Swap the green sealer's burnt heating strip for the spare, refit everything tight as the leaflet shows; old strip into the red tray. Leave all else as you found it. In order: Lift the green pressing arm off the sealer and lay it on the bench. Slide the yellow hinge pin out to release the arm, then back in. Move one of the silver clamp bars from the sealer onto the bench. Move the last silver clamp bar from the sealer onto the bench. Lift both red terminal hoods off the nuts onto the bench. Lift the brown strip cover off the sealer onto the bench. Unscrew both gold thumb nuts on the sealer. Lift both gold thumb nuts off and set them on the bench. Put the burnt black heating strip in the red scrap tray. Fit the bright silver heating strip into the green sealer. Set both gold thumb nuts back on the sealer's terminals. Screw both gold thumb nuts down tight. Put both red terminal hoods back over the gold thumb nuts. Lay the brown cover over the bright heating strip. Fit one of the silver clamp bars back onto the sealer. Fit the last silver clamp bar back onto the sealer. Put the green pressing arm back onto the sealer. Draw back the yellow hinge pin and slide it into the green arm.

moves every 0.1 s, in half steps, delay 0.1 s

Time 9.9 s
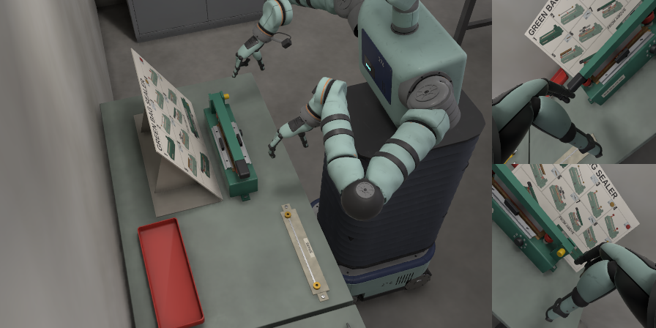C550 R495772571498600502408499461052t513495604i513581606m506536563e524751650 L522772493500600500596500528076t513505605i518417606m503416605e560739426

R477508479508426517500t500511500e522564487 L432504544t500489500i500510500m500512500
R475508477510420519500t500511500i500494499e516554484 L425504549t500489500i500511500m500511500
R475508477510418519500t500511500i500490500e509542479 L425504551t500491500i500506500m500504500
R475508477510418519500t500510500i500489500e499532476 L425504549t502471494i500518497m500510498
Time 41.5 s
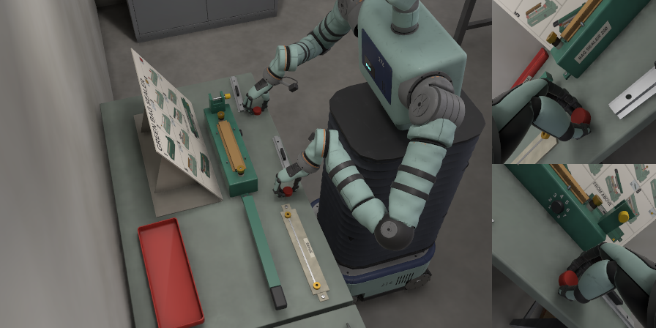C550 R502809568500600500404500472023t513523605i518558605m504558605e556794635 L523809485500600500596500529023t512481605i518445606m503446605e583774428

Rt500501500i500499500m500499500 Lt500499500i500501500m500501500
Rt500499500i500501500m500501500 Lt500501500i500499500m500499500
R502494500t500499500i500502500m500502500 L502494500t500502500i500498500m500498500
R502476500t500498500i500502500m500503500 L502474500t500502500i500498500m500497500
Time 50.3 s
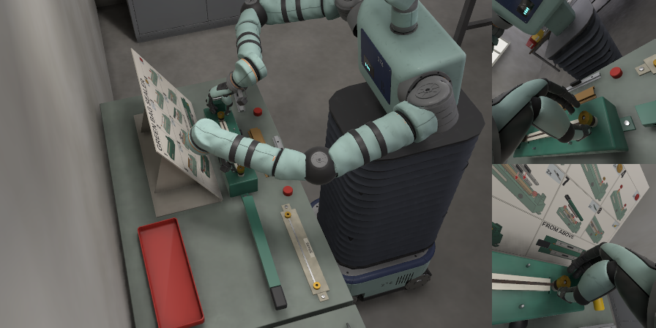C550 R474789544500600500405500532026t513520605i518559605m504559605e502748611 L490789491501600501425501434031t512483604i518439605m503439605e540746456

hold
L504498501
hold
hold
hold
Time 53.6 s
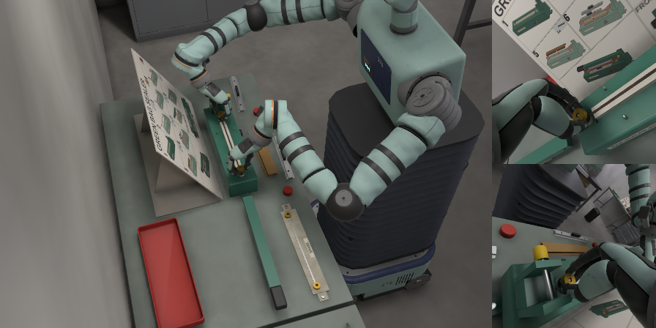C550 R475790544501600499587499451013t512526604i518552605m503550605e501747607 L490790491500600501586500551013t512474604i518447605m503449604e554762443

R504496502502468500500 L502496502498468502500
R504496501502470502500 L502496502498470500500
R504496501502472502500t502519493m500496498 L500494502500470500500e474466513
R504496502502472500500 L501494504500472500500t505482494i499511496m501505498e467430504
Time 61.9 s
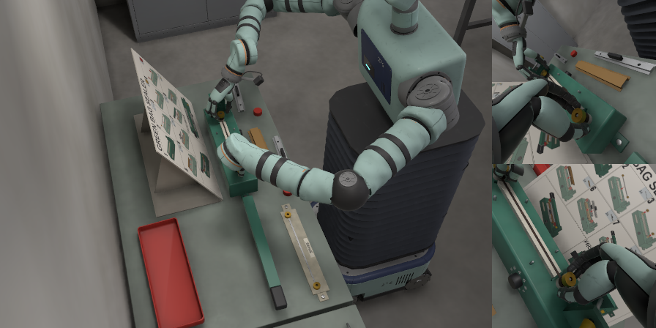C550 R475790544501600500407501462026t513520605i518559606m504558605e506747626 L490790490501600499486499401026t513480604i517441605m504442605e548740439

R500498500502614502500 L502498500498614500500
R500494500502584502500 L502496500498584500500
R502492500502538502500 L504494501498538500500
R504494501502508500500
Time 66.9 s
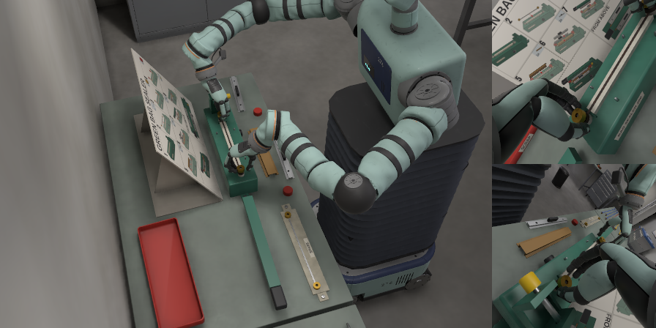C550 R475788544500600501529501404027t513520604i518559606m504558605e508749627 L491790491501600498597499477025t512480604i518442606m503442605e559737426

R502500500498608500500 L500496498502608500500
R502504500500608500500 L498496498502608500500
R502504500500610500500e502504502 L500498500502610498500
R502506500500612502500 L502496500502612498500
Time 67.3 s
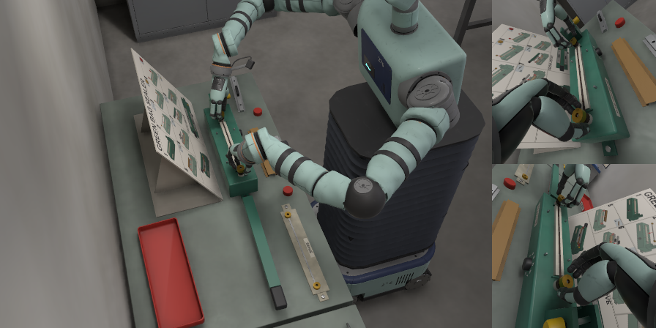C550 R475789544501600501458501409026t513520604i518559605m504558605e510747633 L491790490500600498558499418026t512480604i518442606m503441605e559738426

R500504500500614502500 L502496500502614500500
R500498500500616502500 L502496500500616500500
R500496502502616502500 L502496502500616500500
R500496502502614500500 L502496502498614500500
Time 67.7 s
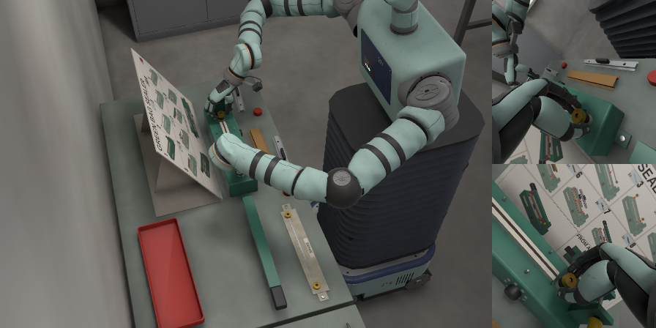C550 R475790544501600499404501473026t513520604i517559605m504558605e507749625 L491790490500600500475500403026t512480604i518442606m503441605e548742439

R502496500502584502500 L502496500498584502500
R502494498504536502500 L502496500498538502500
R502494498504508501500
hold
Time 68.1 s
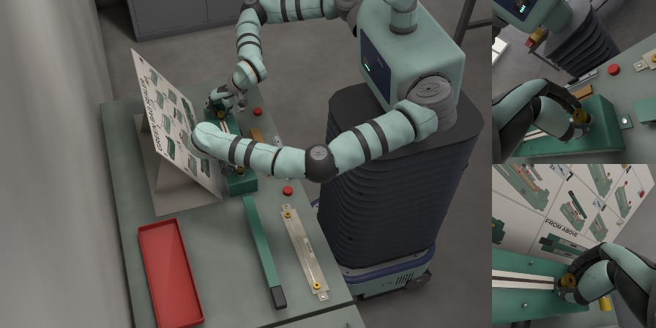C550 R474790544500600499405500532026t513520604i517559605m504558605e502746611 L490790491499600501425500434026t512480604i518442606m503441605e539740453

hold
hold
R504498501500498500500t500503500i500498500m500497500 L504498501498498498500t501496500i499505499m500504500
Rt500505500i500496500m500496500 Lt501495500i499507499m500505500
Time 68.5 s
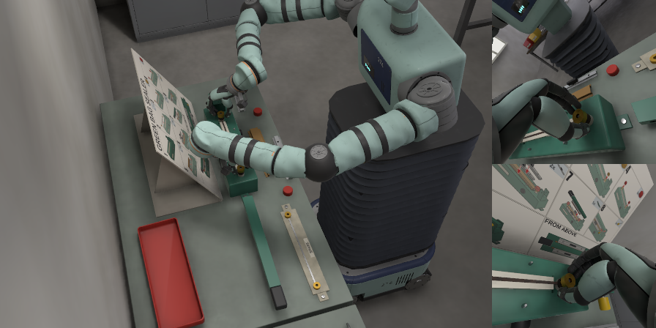C550 R474790544500600500405500532026t513520604i517559605m504558605e502746611 L490790490500600500425500434025t512480604i518442606m503441605e539740453

R502496500498498500500m500496500 L504498501498498500500t501495500m500505500
R502496500t500504500i500496500m500496500 Lt500496500i500504500m500505500
R504498501500498500500t500504500i500496500m500496500 L502496500500498500500t500501500i500499500m500505500
R502498500500490500500t500499500i500501500m500495500 L502496500500490500500m500503500
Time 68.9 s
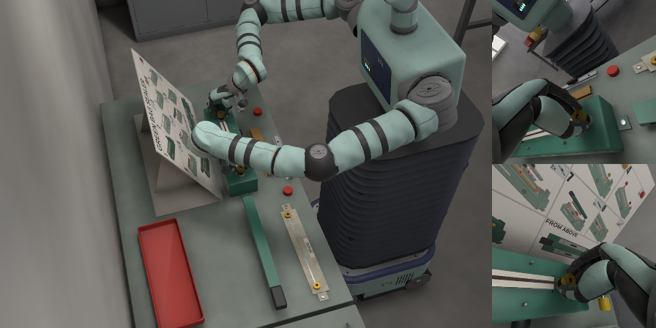C550 R475790544500600499405500531018t513524604i517555605m504554605e502747612 L491790490500600499426500433017t513476605i518447605m503447605e539740453

R502498500500450500500t500502500i500499500m500500499 L504498501500450500500t500495499i500503499m500501499
R504498501500408500500t500507498i500497499m500500499 L504498499500408502500t501491498i500507499m500502499e544510423
R506496499500390500500t501512497i500494499m500499499 L504496499500390502500t501490497i500507498m500502498
R504494501500386502500i500494498m500497499 L504496499500386502500t502490497
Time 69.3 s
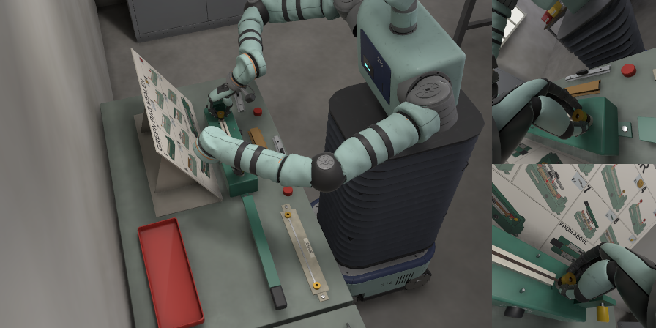C550 R475790544501600500401502484016t513525605i518554605m503553605e507751625 L490790491500600498465499406015t511476604i518447605m503448605e548741439

R502496502498386502500t500510497i500494498m500496499 L502496500500386502500t503489497i499507498m501503498
R502496502498388500500i500494498m500495498 L502496500502386502500t504490498
R502494500498390500500t499509497m500495499 L502496500502390502500
R500494500496394499500 L504496501502396502500
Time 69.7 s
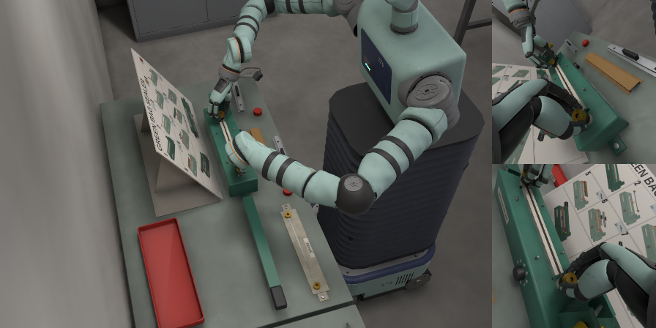C550 R475790544501600501439501420014t514527604i518554605m503553605e511749633 L490790491501600498539497408014t511475604i518447605m504448605e557739429

R500494500498396500500 L504496501502396502500
R500496500498398500500 L504496501500396502500
R500496500498394498500 L504496502500394502500
R502494498500388500500 L502496502500388502500
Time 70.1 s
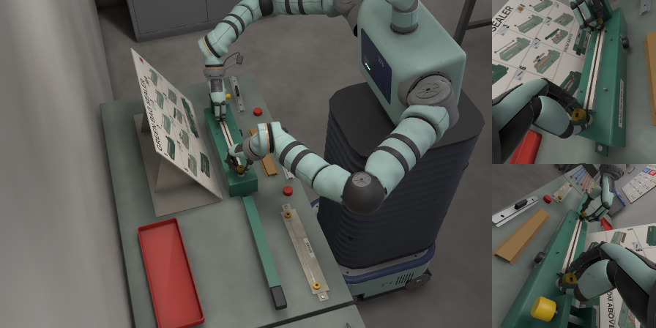C550 R475790545500600500514500401014t514526604i518553605m503552605e508749628 L491790491502600499593498463014t512474604i517446606m504448605e559733426

R502494498500386500500 L502496500499386504500
R502494498500386500500t497510497 L502496500498386504500
R502494498500386500500 L502496500498386502500e433470584
R502496498502386502500 L502496500498386502500
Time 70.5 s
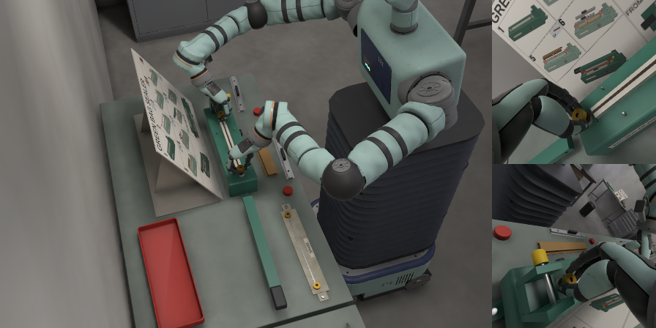C550 R475790545501600499584499445014t514526604i518553605m503552605e502747609 L490790491501600500589499546014t512474604i517447606m504448605e548732437

R502496498501416504500 L502494500496416501500
R502494498502462502500e497480463 L502494500496462501500
L502496500498490500500
Lt503492498m500502500
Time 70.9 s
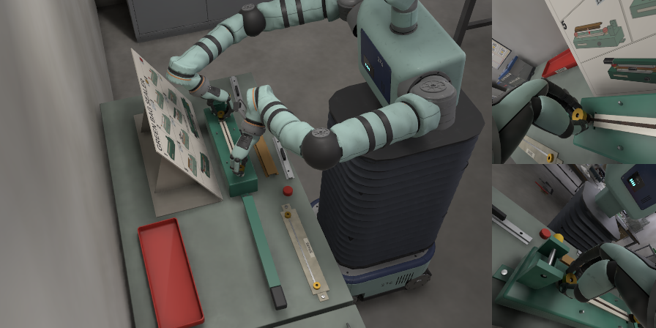C550 R474790545500600499600500502014t513526604i518553605m503553605e499741595 L490790491500600499548501588014t512474604i517447606m504448605e539725451

Rm501496498 Lt503494498i500506498
Rt499504499i500498500m500498499 Lt501497499i500503499m500501500
Rt500499500i500501500m499500500 L502496500500502500500t499500500i500499500m500500499
R506492497500530500500m500501500 L502496500502532500500t500501500m500499499
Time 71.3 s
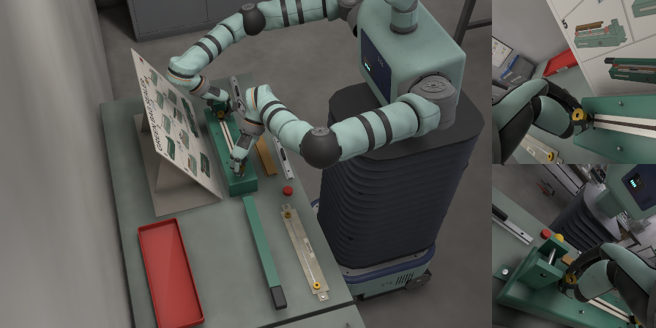C550 R474790545500600499600500502015t513526604i518554605m503553605e499741595 L490790491501600499548501588016t513475604i518446606m504448605e539725451

R506488497502576500500t500498500i500501500m500502500 L502496500502578500500t500501500i500498500m500498500
R504486499502604500500t499499500i500502500m500503500 L504498501500604500500t500502500i500498500m500498500
R504488499500614500500t500498500i500504500m500504500 L506498501500612500500t500503500i500497500m500497500
R504492501498616500500i500502500 L504496499502614500500t500504500i500497500m500496500
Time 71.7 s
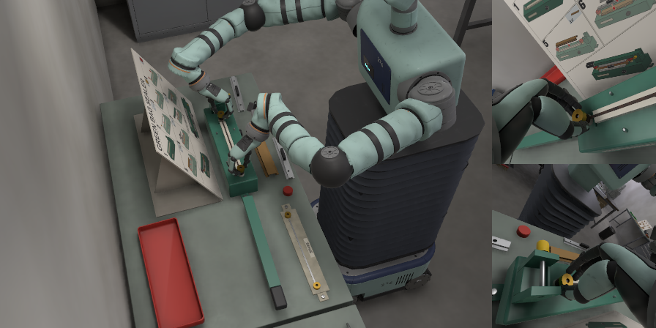C550 R475788544500600501589500455020t513523605i518555605m503555605e500744606 L490790491501600499584500555019t512477605i518444606m504446605e546732440

R502494502498614500500t500499499 L504496499502616500500t500503500i500497500m500497500
R502496500498612500500i500499500m500501500 L504498499502612500500t500501500i500499500
R502498500498608500500t500499500i499500500m500501500 L502498498502606500500m500499500
R502500500500604500500i500501500 L500498498502604498500
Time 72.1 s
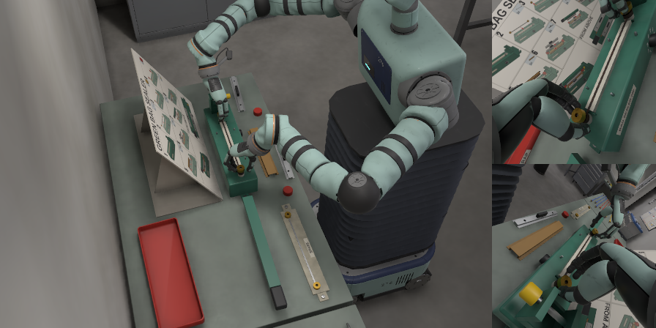C550 R475788544500600501513501401024t513521604i518557605m503558605e508745630 L491790491501600498593498462026t512480605i518441606m504442605e560735425

R502502500500602500500 L498498498502604498500
R502504500498604500500m501500500e505498511 L498496500502604498500
R502506502498610500500i500501500 L500496500502608498500
R500504500500612500500 L502496500502614500500
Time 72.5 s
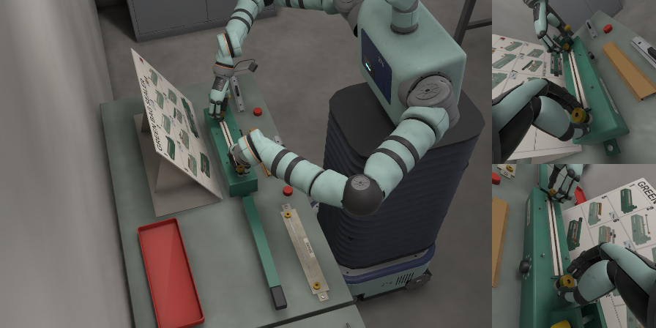C550 R475789544501600501447501415025t513520604i518558605m503558605e509743634 L491790490501600498547498412026t512480605i518441606m504442605e558737427

R498500500500614502500 L504496502502616500500
R500498500502616502500 L504498502500614498500
R502496500502616500500 L502498500500614498500
R500494500502600500500 L502496500500600500500
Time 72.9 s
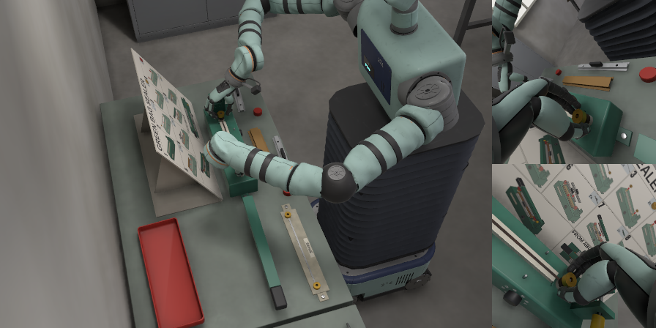C550 R475790544501600499401501486026t513520604i518558605m504558605e505745623 L491790490501600500463500407026t512480605i518441606m504442605e546741442

R500494500504556502500 L502494500498558502500
hold
hold
hold
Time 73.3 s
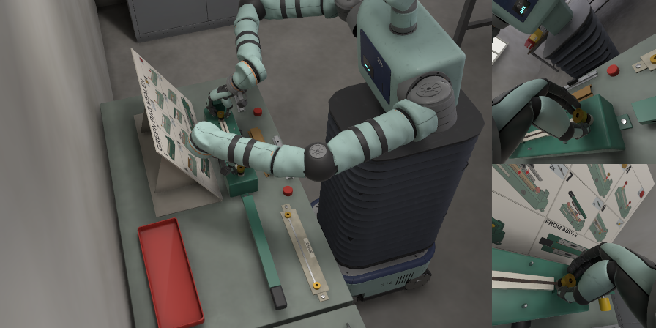C550 R474790544500600499405500532026t513520604i518558605m504558605e501742612 L490790490500600500425500434026t512480605i518441606m504442605e539739453

hold
R502498500t500501500m500498500 L502498500t500498500i500502500
Rt500505500i500496500m500495500 L504498502498498500500t500494500i500506500m500504500
Rm500495500 L504498501i500506500
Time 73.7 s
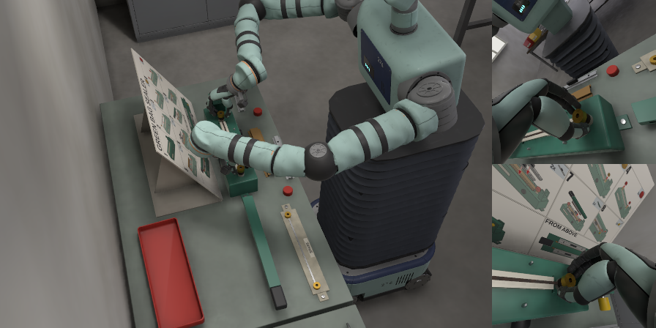C550 R474790544500600500405500531023t513521604i518558605m504557606e501742612 L490790491500600499425500433023t512478605i518443606m504442605e539739454

Rt499505500m500494500 L504498501500498500500t500495500i500507500m500504501
R502496500500498500500t499504500i500496500m500494500 Lt500501500i500502500m500504501
R502498500500490500500t500499500i500496500m500499499 L502498500500490500500i500501499m500505500
R504498501500450498500i500496500m500500499 L502498500500450500500m500506499
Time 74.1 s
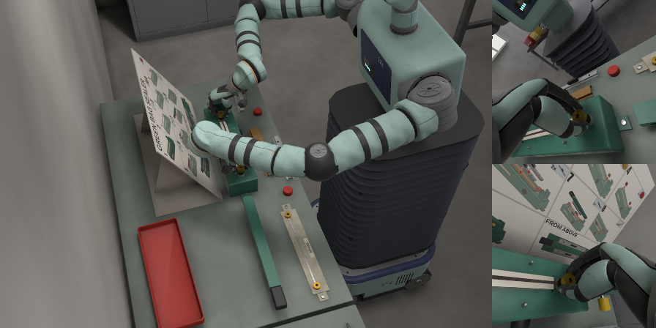C550 R474790544500600500404500528016t513524605i518554605m504553606e501742612 L490790491501600499428500431018t512477605i518446606m504447606e539739453

R504498501500408498500t500505499i499500500m500497499 L504498501500408502500t501497499i500504499m500502499e544508421
R504496501500390500500t500509498i499497499m500495499 L504496499500390502500t501492499i500507499m500501499
R504496501498386502500t500513497i499494498m500494499e532498579 L504496497500386502500t501488497i499509498m500502498
R504496501498386502500i500492497m500495498 L502496498502386502500t502487497m500504498
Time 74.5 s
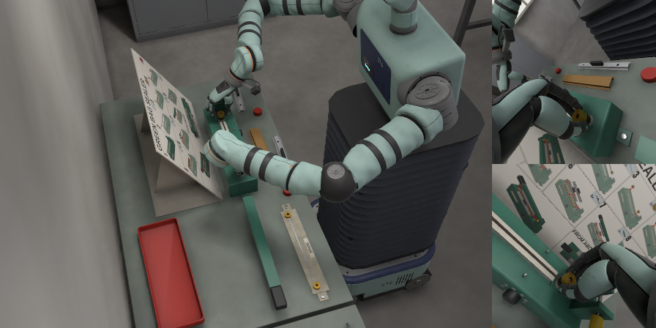C550 R475790544502600501407502463015t513525605i517554606m503552606e506746625 L490790491501600498486498401016t511476605i518448606m504448605e547740439

R504494501498386500500 L502496498502386502500i499509497
R502496500498390500500t500510497 L502496498502390502500
R502496500496394499500 L504496501502396502500t503489497
R502494500496398498500 L504496501502398502500
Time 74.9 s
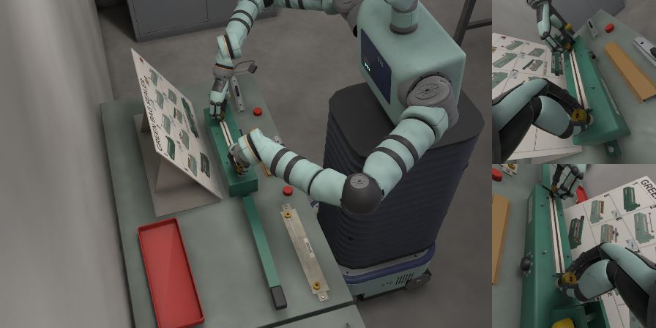C550 R475790545500600501475501403014t513526604i518554605m503552606e509743633 L490790491501600498572498430014t511475605i518448606m503449605e559733426

R502494498498398500500 L504496501500396502500
R504494499498394500500 L504496501500392502500
R504494501498388500500 L504496501500388502500
R504494499500386500500 L502496500500386502500
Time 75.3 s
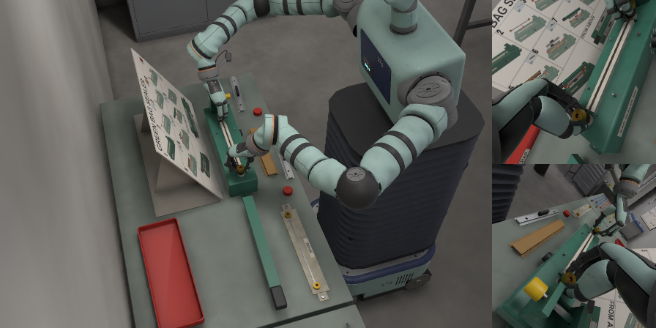C550 R474790545501600500553499415014t513526604i518554605m503551605e504746620 L490790491502600500600498504014t511475604i518448606m503449605e554731430

R504494499500386500500 L502496502498386502500
R504494501500396500500 L502494502496394501500
R504494501500410502500 L504494501496410501500
R504494501502420502500e496492423 L504496501498420502500
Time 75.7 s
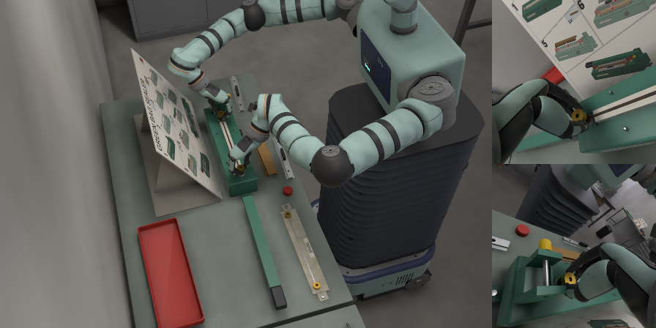C550 R474790544501600499598499478014t513526605i518553605m503551605e500743600 L490790491501600500568499573014t512475604i518448606m503449605e542727445

R504496501502446502500e501508446 L502494502498444502500
R504496501502478502500
hold
hold
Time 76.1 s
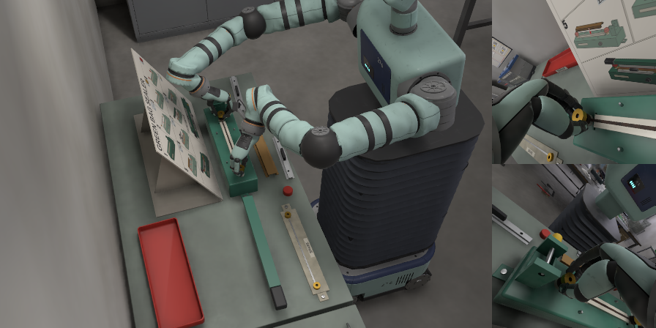C550 R474790544500600500600500502014t513525605i518553605m503551605e500744594 L490790491500600499548500588014t511475604i518448606m503449605e539724451

Lt504490497m500503499
Rt499510497i499494498 Lt503491498i500508498
Rt500504499i500497499m500498499 Lt501496499i500504499m500501499
R502496502500504500500t500499500i500501500m500501500 L502496500500502500500t499500500i500499500m501500500
R504492501500536500500t500499500 L502496500500534500500t500501500m500499500
R504488499500580500500t500498500i500502500m500502500 L504496502500580500500t500501500i500498500m500498500
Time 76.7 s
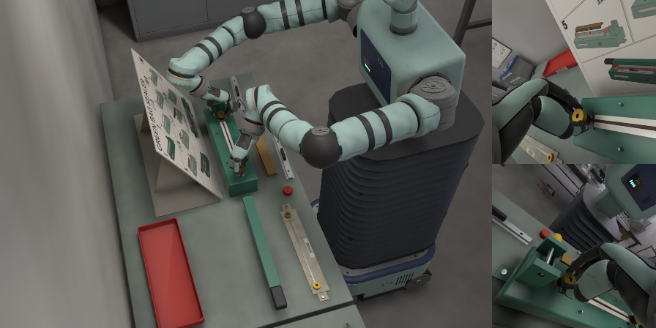C550 R474790544500600500600500497016t513524605i518555605m503552605e500745596 L490790491501600499552500585016t511477605i518447606m504448605e540726448

R504486499500606500500t500498500i500502500m500502500 L504498502502608500500t500502500i500498500m500497500e555542418
R504488501500614500500t500497500i500504500m500504500 L504498501502614500500t500504500i500497500m500496500
R504492501500616500500i500502500 L504496501500614500500t501503500i500495500m500495500
R502496500500616500500m500504500 L504498499500614500500i500496499
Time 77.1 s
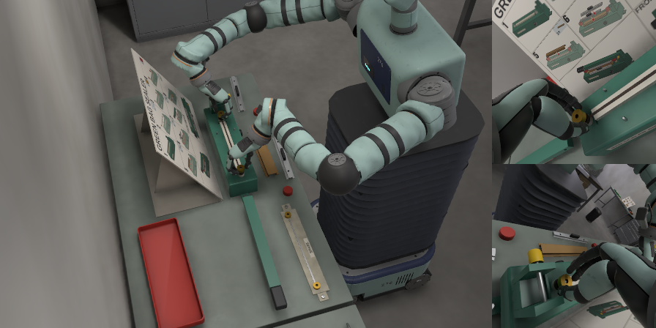C550 R475788544500600501568501427022t513521605i518557605m503555605e504751616 L490790491501600499597499523022t511479605i518444606m503444605e553733432

R500496500498612500500m500503500 L504498499502612498500i500498499
R500496500498608502500 L502498498502608498500t501500500
R502500500500604502500 L500496498502604500500
R504502501498602500500 L500496498502602500500
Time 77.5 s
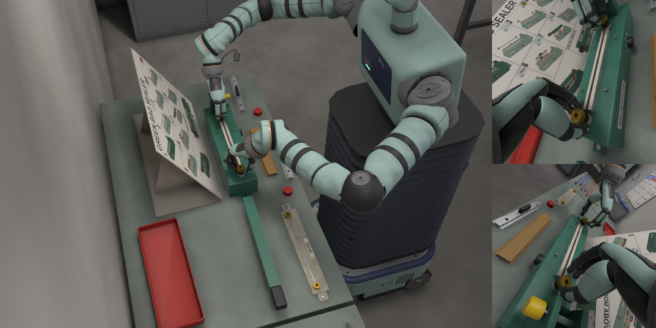C550 R475788544500600501501501400025t513520605i518558605m503558605e509751629 L491790491501600498587498451026t512480605i518441605m503441605e559732426

R502504500498604500500 L500496498502604498500
R500506502500610500500i500501501 L500496500502610498500
R500504500500614502500 L500498502502614498500
R500500500500614502500 L502498502502614498500
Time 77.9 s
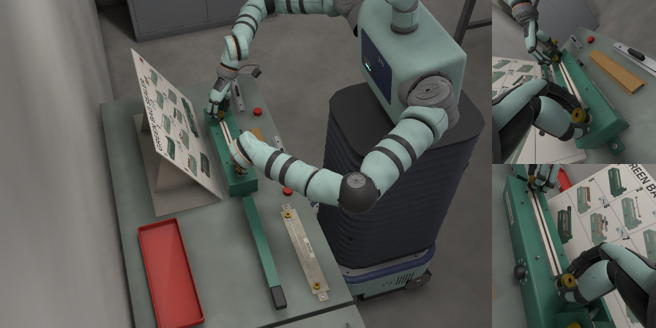C550 R475789544502600501429502430026t513520605i518558605m503558605e510750632 L491790490501600498525498403026t512480605i518441605m503441605e555737430

R500496500500614500500 L502496502500614500500
R502496500502616500500 L504496501500616500500
R502494500504596502500e466466417 L504496501498598500500
R500494500504550502500 L502496500498552500500
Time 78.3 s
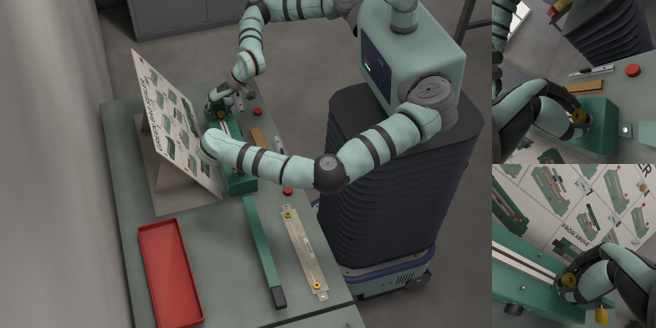C550 R475790544502600499401502510026t513520605i518559606m503558605e504750617 L490790490500600501442501418027t512480605i518441605m503441605e542740448

R502494500502516502500
hold
hold
L504496501498500502500
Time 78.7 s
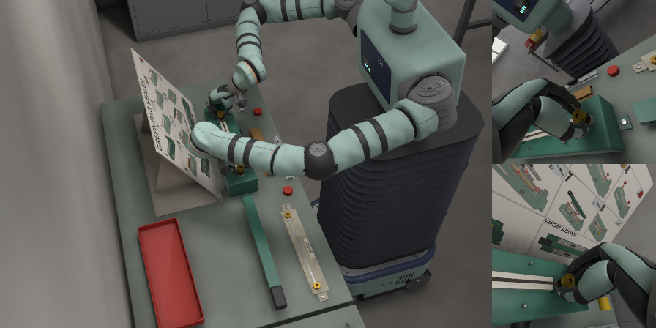C550 R474790544500600500405500532026t513520605i518559606m503558605e502746612 L490790490501600500425501434027t512480605i518441605m503441605e539739454

hold
Re493468495
R504496499e485424492
R504496499500500498500m501500500e486404486
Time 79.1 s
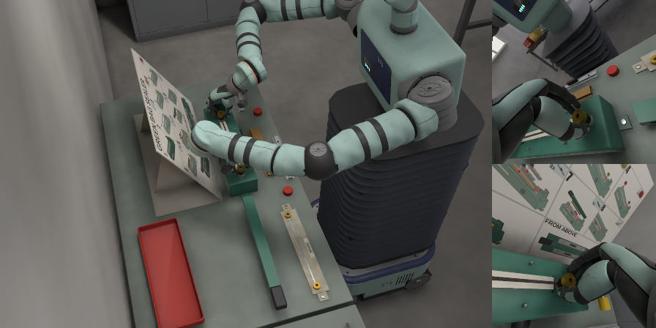C550 R474790544500600500405500532026t513520605i518559606m503558605e501743611 L490790491500600499425500434027t512480605i518441605m503441605e539738453

R502496500e491402479
Re496404471
Re502406466
Rm499500500e508412455
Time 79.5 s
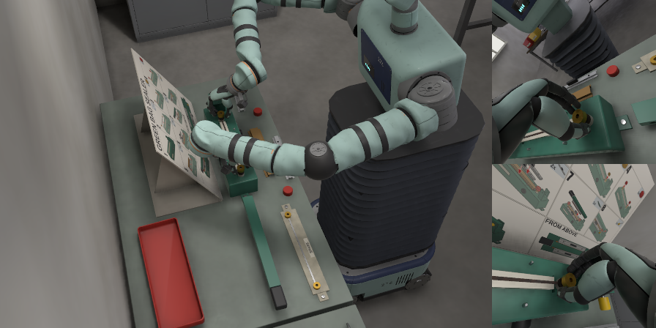C550 R475790544500600500405500532026t513520605i518559606m504559605e499721607 L490790491500600499425500434027t512480605i518441605m503441605e539738453

Re514412451
Re518420442
Re527420435 L502496500
Re532432423
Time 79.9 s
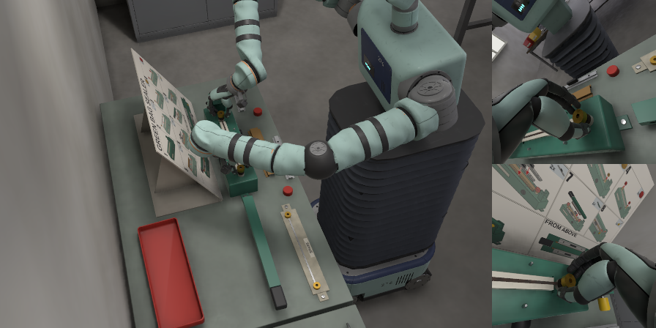C550 R474789544500600500405501532026t513520605i518559606m503558605e502701597 L490790490500600499425500434027t512480605i518441605m503441605e539738454

Rt500505500i500494500m500496500e533444432 Lt500495500i500503500m500504500
Rt500506500i500493500m500495500 Lt500494500i500504500m500505500
R504496501500498500500t500506500i500492500m500494500 Li500504500m500505500
Rt500506500i500492500m500494500e493510511 L504496502500498500500t500495500i500504500m500505500
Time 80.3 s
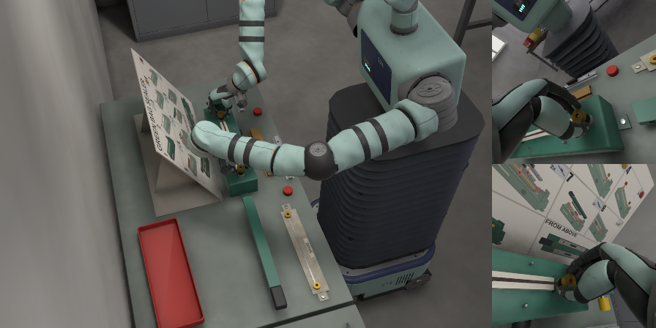C550 R475789544501600500405501532018t513524605i518554606m503555606e508689584 L490790490500600499425500434019t513476605i518444605m503445605e539738454

R502498502500498500500t500502500i500496499m500499500e490514517 Lt500500499i500504500m500506500
Rt500505498i499494498m500498499e490516515 L504496502500498502500i499500500m500503500
R504500501500484500500t500510497i499493497m500498498e483526538 L504496501500484502500t500494498i500501499m500501499
R504498501500440500500e476544592 L502496500500442500500t501489498i500504499e528522457
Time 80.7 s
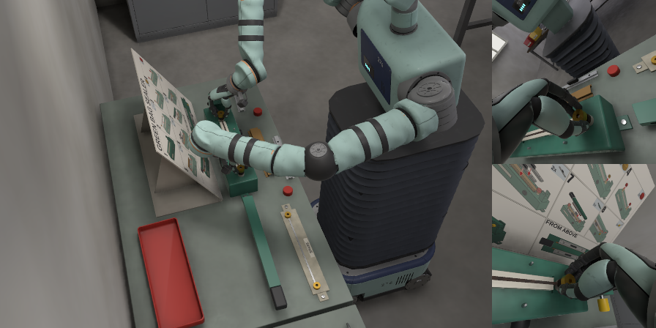C550 R474789544501600500404501529015t513525605i518552606m503553606e506692590 L490790491499600499427499432017t513477604i518446605m503448606e540739452

R504498502500404500500i499492497 L504498502500404500500t501489498i500505499m500502499
R503498504498390500500m501497499 L504498502500388500500m500502499
R504496502498384500500t500509497 L504496501502386502500
R503498504498384500500i500493498e514494550 L504496501502386502500t503491498
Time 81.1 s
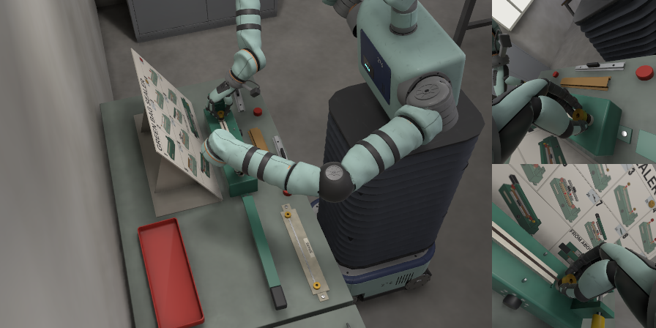C550 R475790544501600501405501470014t513526605i517551606m503553605e504698608 L490790491500600498479498402015t511474604i518446605m503448605e548742439

R503498504498396500500 L504496502502396502500
R502496502498426500500 L504498502504428502500
R498496500498454500500 L502498502504456502500
R498496500498466502500 L502496502502466500500
